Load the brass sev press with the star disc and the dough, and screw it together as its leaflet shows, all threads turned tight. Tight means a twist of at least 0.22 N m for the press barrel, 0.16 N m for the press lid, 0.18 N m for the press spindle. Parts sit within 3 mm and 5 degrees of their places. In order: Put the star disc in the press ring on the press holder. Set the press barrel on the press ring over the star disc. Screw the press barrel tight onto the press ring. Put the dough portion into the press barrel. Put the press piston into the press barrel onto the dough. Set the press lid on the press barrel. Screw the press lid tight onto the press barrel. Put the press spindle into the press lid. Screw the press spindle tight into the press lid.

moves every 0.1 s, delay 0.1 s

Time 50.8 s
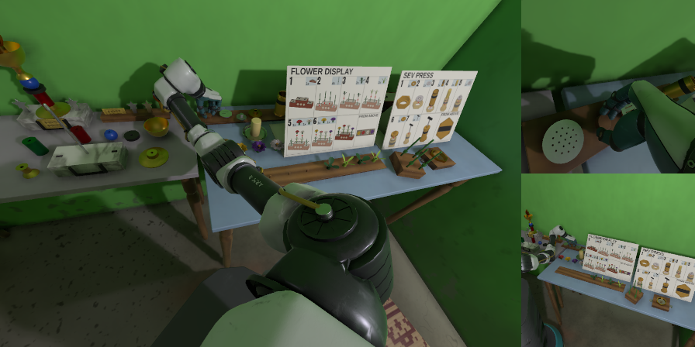C552 R462623415500600500554500584020t515528624i524562626m506563625r490543556l478542551e489592322 E444547

R496497495
R495497495
R495498495
R495498495
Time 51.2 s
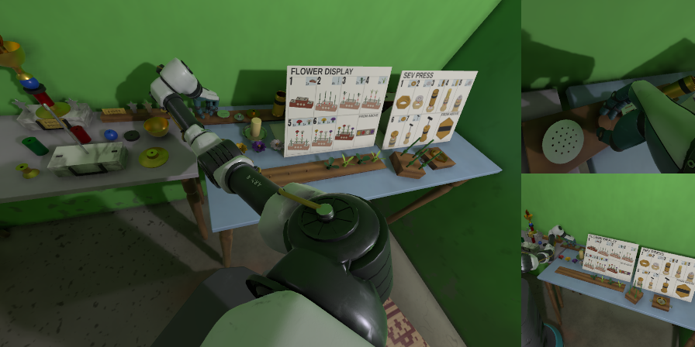C552 R460623414500600500554500584020t515528624i524562626m506563625r490543556l478542551e488591322 E444547

R496498495
R496498495
R496498495
R495498494
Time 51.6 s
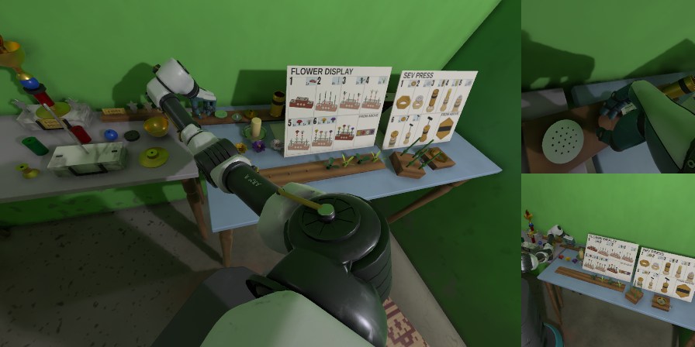C552 R458623414500600500554500584020t515528624i524562626m506563625r490543556l478542551e486590321 E444547

R495497494
hold
R500497496
hold
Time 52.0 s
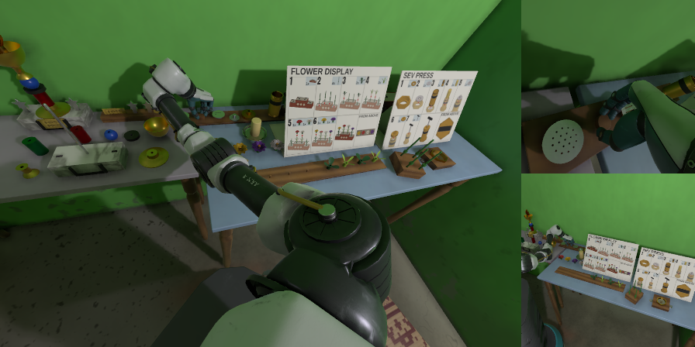C552 R455623413500600500554500584020t515528624i524562626m506563625r490543556l478542551e484589321 E444547

hold
R502500496t502512497i498492498m500494498
R502501496t500503499i500498499m500499499
Rt500499500i500501500m500501500
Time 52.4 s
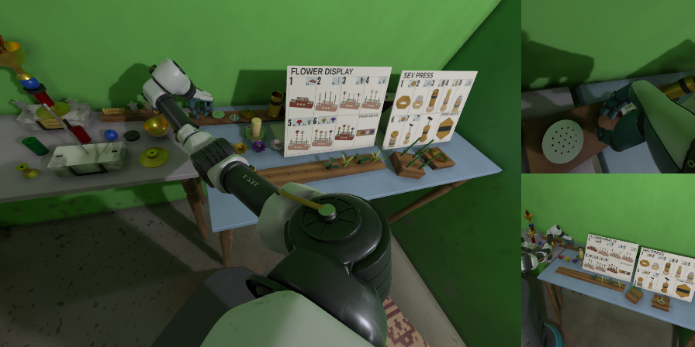C552 R455624413500600500554500584020t515528624i524562626m506563625r490543556l478542551e484589321 E444547

R502500497500501500500t500497500i500504500m500504500
Rt500494500i500509500m500507500r500499501l500500501
R502499497t500481500i499521499m500520499r500498504l500498504
R503490497501500500500t500481500i500522499m500521500l500499503
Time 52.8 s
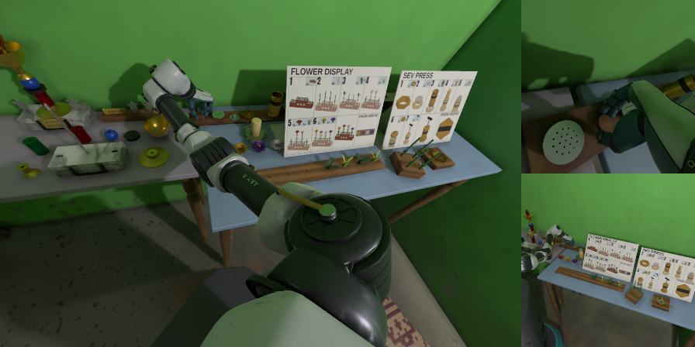C552 R455624413500600500554500584032t515523624i524569626m506569626r490543556l478542551e484589321 E444547

R506481497502501500500t500487500i500514500m500515500r500499506l501498505
R515475501504504502500i500505500m500505500l500500503
R526475505507507504500r500500504l500500503
R540474510510509505500l500500502
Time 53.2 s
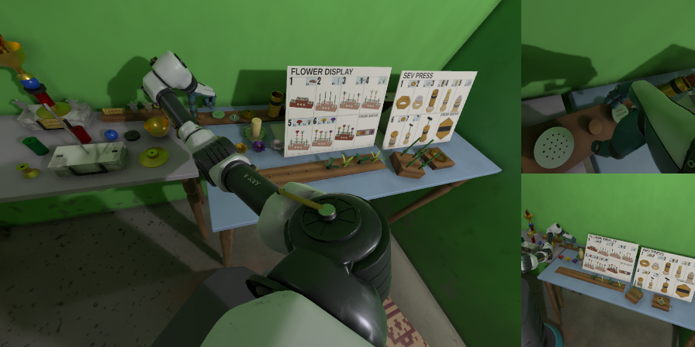C552 R459617414498600504557498582066t515507624i524587626m506587625r490541563l478540557e485589322 E444547

R550474513511509504500r500500502
R557474515510506502500
R559476514508502499500r500499501l501500501
R561478513505496493500r500499501
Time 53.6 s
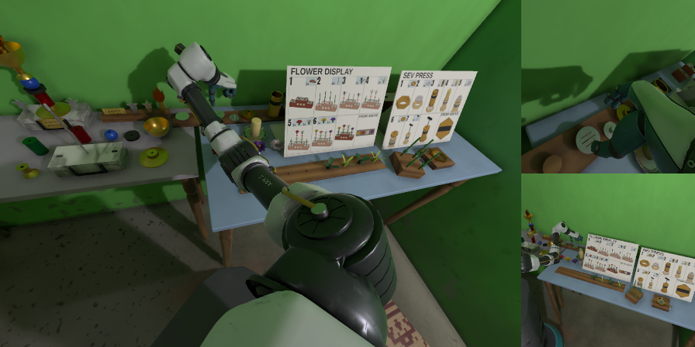C552 R478606421494598518565490575066t515506624i524587625m506587625r490541565l478540558e499594326 E444547

R561480513502491488500
R561483513498486483500l500499501
R560486512494481478500
R557489511489476475500
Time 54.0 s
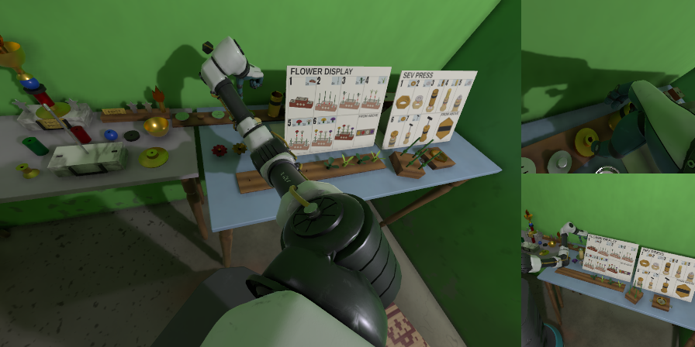C552 R503599427510598519550479584066t515506624i524587625m506587625r490540566l479539559e520594331 E444547

R552492510485474474500
R543495508484476477500
R534497506485478480500
R525498504487482485500
